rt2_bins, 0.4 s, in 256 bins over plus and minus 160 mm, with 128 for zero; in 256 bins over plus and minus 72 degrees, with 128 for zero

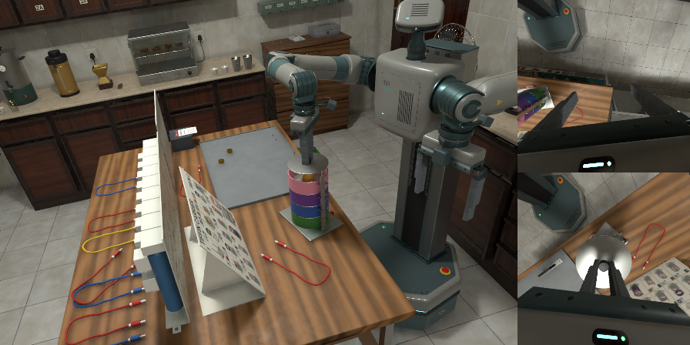R 600 64 261, -1 0 -100, 84 54 0, 22. L 506 502 305, 0 0 -100, 0 100 0, 128. Base. Camera 1219 963 915, -37 -76 -53, -86 49 -11

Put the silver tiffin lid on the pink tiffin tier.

0 127 128 122 128 128 128 255 128 128 128 128 128 128 0 128 128 128
